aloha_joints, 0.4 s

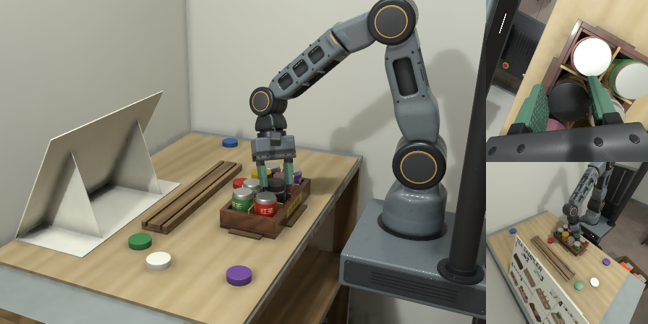R joints -4 10 124 22 62 44, 370 88 911, -25 32 -91, 79 61 0, 51. Torso joints 422. Base. Camera -54 1205 1444, 39 -84 -38, -91 -41 0
[-0.077, 0.167, 2.161, 0.393, 1.084, 0.761, 0.54, 0.422, 0.000, 0.000, 0.000]

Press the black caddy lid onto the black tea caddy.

[-0.076, 0.183, 2.166, 0.396, 1.063, 0.751, 0.44, 0.421, 0.000, 0.000, 0.000]
